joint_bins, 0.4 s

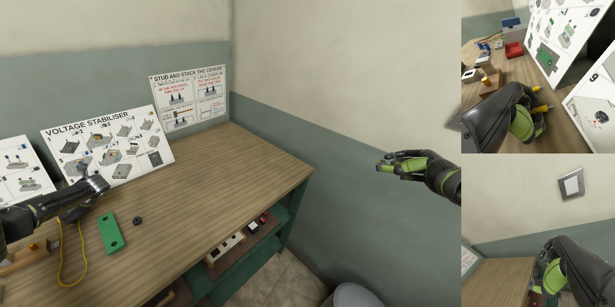R joints 73 90 -67 130 41 -48 131, 502 -329 315, 66 57 -50, 65 -76 -1, 13, tips 17 27 106, 17 67 108, 7 43 74, -10 41 66, -22 39 60. L joints 64 56 -90 57 44 -80 159, 490 631 -2, 35 32 -88, 67 -74 0, 1, tips 18 -34 106, 20 -56 108, 7 -45 63, -10 -42 56, -22 -41 51. Torso joints 467. Base. Camera 109 8 601, 80 7 -59, 9 -100 0

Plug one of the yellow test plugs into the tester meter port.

128 128 128 128 128 128 128 34 128 128 128 128 128 128 128 128 128 128 128 128 128 128 128 137 162 130 190 109 118 134 1 128 132 130 127 124 130 128 128 128 128 127 127 128 128 128 128 128 128 128
